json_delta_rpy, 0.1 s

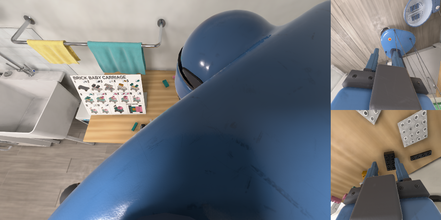R 179 -666 50, 0 0 -100, 5 -100 0, 50. L 265 234 91, 0 0 -100, 0 -100 0, 40. Base. Head -53 66. Camera 66 -48 825, 24 -33 -91, -80 -60 0

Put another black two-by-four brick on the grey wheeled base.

{"right": {"position": {"x": -2.4, "y": -2.2, "z": -0.3}, "rotation": {"roll": 0.0, "pitch": 0.0, "yaw": -0.2}}}
